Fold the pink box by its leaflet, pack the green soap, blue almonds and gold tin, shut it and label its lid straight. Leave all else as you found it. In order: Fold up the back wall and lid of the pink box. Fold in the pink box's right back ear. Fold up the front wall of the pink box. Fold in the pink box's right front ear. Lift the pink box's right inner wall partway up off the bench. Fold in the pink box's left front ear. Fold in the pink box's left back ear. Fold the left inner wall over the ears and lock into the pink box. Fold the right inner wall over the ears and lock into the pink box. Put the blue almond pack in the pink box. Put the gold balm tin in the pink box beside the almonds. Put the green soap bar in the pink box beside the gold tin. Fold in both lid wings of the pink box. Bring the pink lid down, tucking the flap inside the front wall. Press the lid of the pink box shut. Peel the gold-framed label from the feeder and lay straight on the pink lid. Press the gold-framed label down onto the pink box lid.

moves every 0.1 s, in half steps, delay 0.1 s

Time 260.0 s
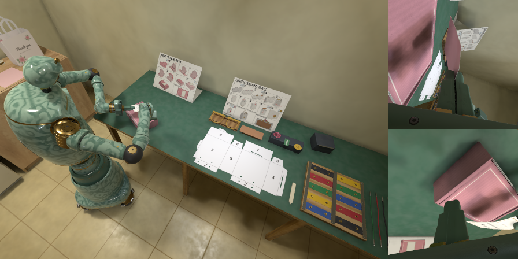C552 R433749464488589544401493489000e434702368 L402747491597516518514402510000e323718542

L507510487
hold
hold
hold
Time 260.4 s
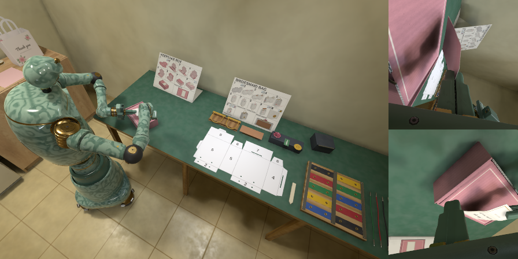C552 R433749464488589544401493489000e434702368 L406751485597516518514402510000e326721539

hold
hold
L499500502
hold
hold
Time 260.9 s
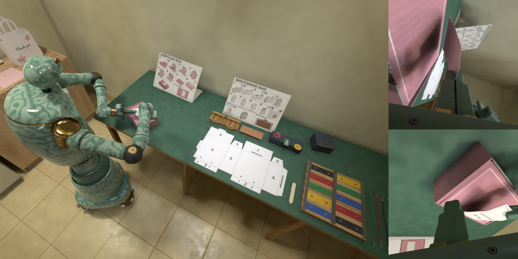C552 R433749464488589544401493489000e434702368 L406751486597516518514402510000e326721539

L498498499
hold
R497500501 L498500499
R493502514 L498506499
R484504533 L497512501500498500500
R474506561 L497514501500496500500
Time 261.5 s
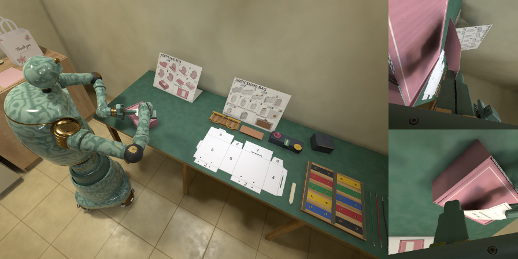C552 R431749466488589544401493488000e435702369 L406752486597516518514402510000e326721539

R464510583 L498514499500496500500
R458516593 L496518499
R456522593 L494520498
R460530583500502500500 L495524496
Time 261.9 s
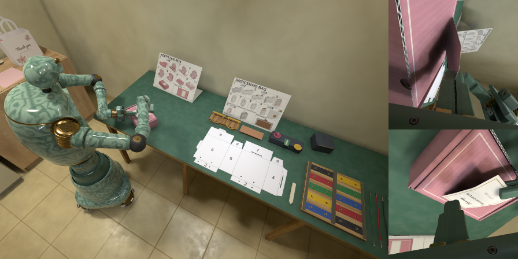C552 R424752484488589544401493488000e435705386 L405756486597516520514402511000e325724538

R466538571 L496524494
R478542545 L496520494e503508492
R489542519 L495516496e502506494
R496536505 L496508499e499504496
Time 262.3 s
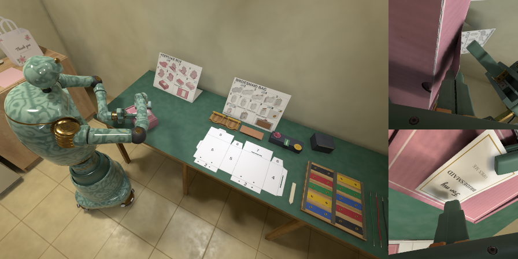C552 R418760497488589543401492489000e432710401 L404761485597516520514402511000e325727536

R497524501 L498502499500500500510e501502498
R498512499 L500498500500500500509e501500498
L498496499500500500512
L486496497
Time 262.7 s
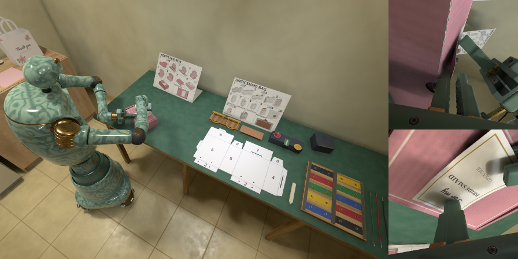C552 R417765498489589544401493489000e431713402 L404762485597516520514401510010e325727536

L472496494
L464496494
L465496492e486510504
L479498495e493504502
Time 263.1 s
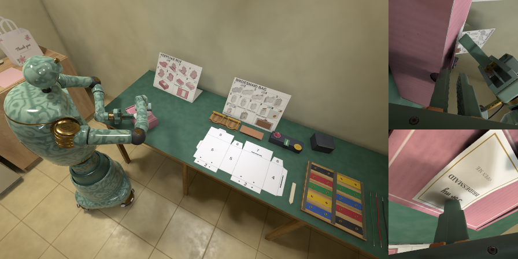C552 R417765498489589544401493489000e431713402 L398761484597516520514402511012e322729536

hold
hold
hold
hold
R495494496 L488490509
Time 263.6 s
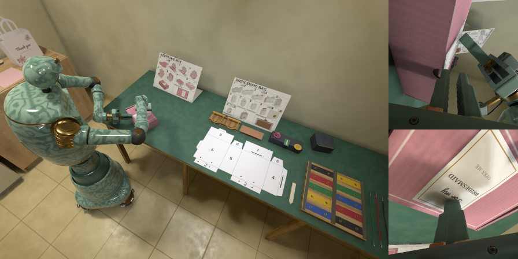C552 R417765498489589544401493489000e431713402 L396761483597516520514402511012e321729536

R488484492 L472482518
R470484477 L452470534
R454496462 L436460547e444462550
R465512473 L433462563e433446557
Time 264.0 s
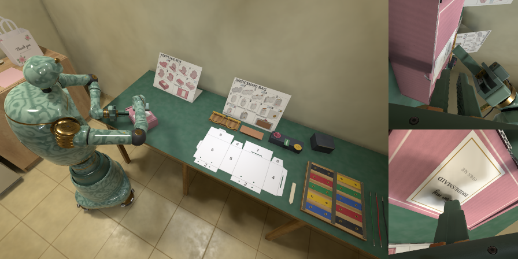C552 R413763494489589544401493489000e431712400 L388756489597516520514402511012e315727541

R488520492 L439470576e421436555
R498516499 L445478584e402436548
L450482582e384446535
R500496500 L461486562e398464517
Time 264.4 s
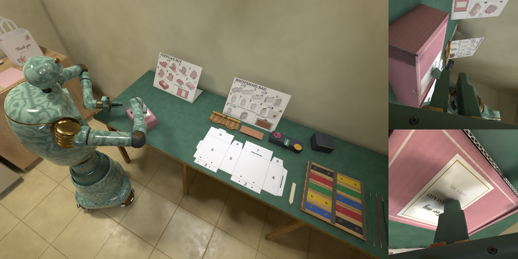C552 R410765492489589544401493489000e431713397 L377750503597516520514402511012e298714553

R495486496 L475490540e428480506
R477484481 L489496519
R461490467 L496498505
R465502473
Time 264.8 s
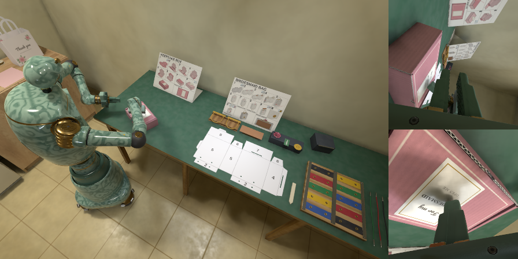C552 R406763489489589544401493489000e432713396 L371748513597516520514402511012e281708556

R478514484
R489518494
R496516499
R500504500
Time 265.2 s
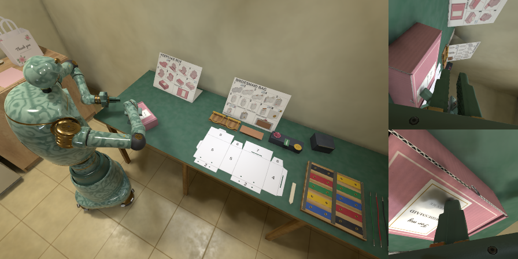C552 R402765486489589544401493489000e432714394 L371748513597516520514402511012e281708556

R501496498
R501478498
R502460494
R516450472
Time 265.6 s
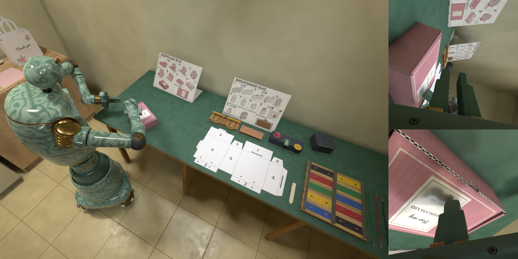C552 R402764486489589544401493489000e432713394 L371748513597516520514402511012e281708556

R534450446
R544456429
R549458422
R550460420
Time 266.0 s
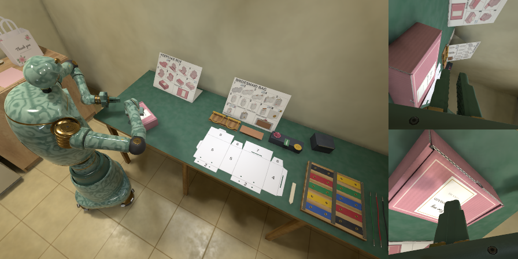C552 R410752474489589544401493489000e435706382 L371748513597516520514402511012e281708556

R546462425
R535472444
R523484466
R510492482
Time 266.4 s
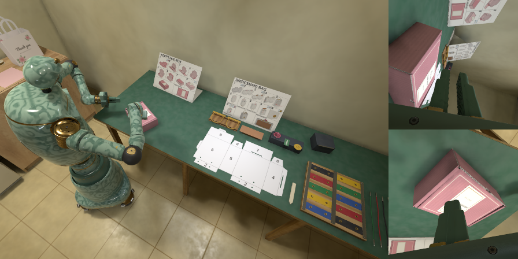C552 R419745460489589544401493489000e434700365 L371748513597516520514402511012e281708556

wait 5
R498498499
hold
hold
hold
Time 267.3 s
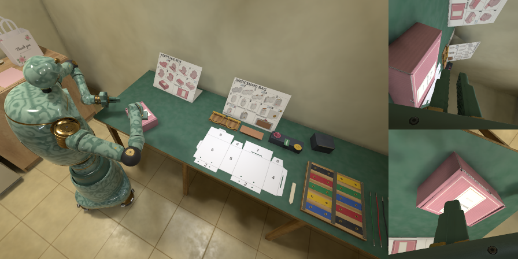C552 R420744459489589544401493489000e434699363 L371748513597516520514402511012e281708556

R501492490500500500525 L494492504500500500519
R504484482500500500540 L488484509501500498538e471492498
R505480479500500500540 L486480510500502494500e462494495
R505482480 L486482510501504492500e464494494
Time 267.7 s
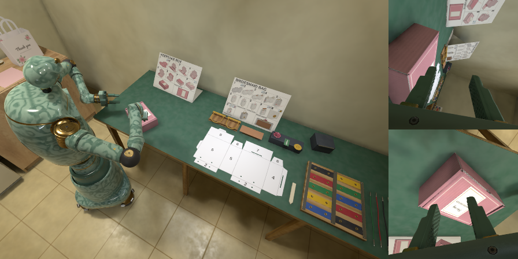C552 R420742456489589544401493489049e433698361 L369746514597515520513401511050e278707556

R504490489 L492490506502502494500
hold
hold
hold
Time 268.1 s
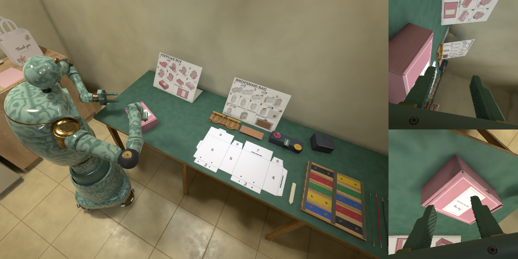C552 R421740454488589544401492489049e433697358 L368744515598511519510401510050e273706555

hold
hold
hold
hold
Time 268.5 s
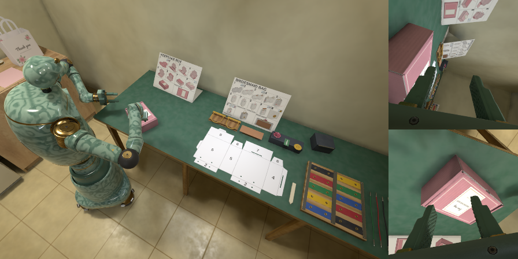C552 R421740454488589544401492489049e433697358 L368744515598511519510401510050e273706555

hold
hold
hold
hold
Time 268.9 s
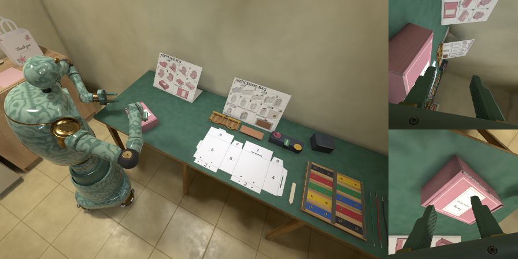C552 R421740454488589544401492489049e433697358 L368744515598511519510401510050e273706555

done
